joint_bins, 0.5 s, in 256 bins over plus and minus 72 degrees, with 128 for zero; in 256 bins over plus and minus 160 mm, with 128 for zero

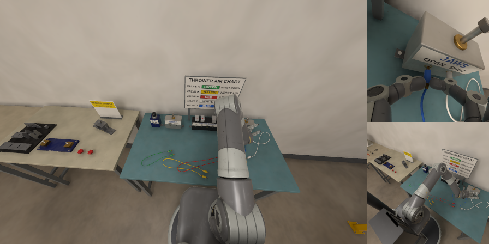R joints -6 67 -34 106 153 45 -94, 708 -279 55, 70 -30 -64, 5 -88 47, 5, tips 0 -16 159, 30 125 156, 0 13 162, -30 126 155. Torso joints 869. Base. Head 6 49. Camera 17 165 916, 66 7 -75, 10 -99 0

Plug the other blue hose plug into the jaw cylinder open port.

128 128 128 126 128 125 129 0 128 128 128 128 128 128 128 128 128 128 128 128 128 128 128 128 128 128
